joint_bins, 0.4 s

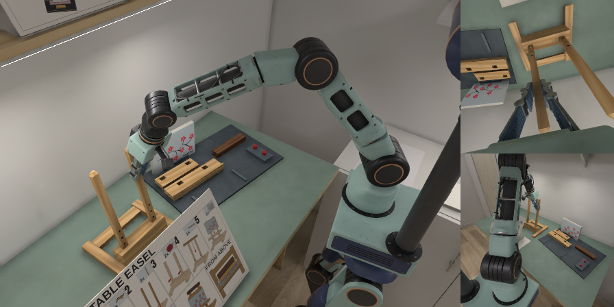R joints -22 36 9 78 -25 50 51, 645 247 257, 39 -7 -92, 16 99 0, 19. Torso joints 434. Base. Camera 116 850 1003, 29 -70 -66, -91 -41 4

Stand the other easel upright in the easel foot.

128 128 128 129 128 127 129 0 128 128 128 128
